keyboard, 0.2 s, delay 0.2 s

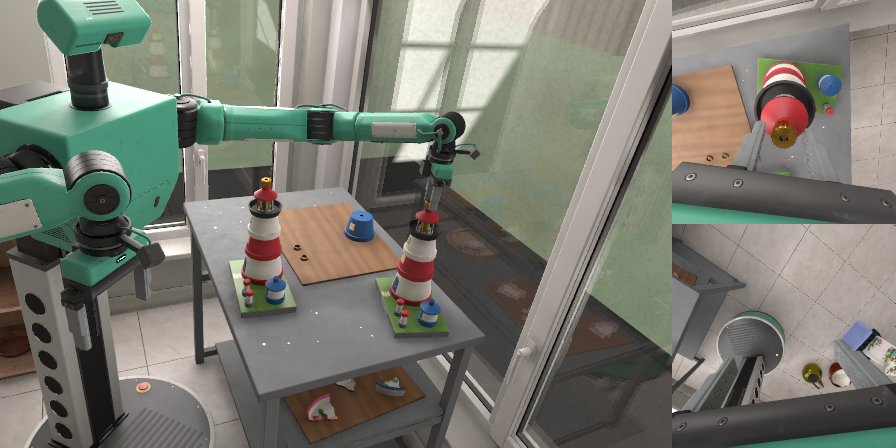R -266 518 584, 0 100 0, -37 0 -93, 110. L 324 611 1241, -1 100 0, 6 0 -100, 42. Base. Camera 945, 5 50 87, 99 -11 0

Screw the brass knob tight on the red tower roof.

L> a1 r24 s5
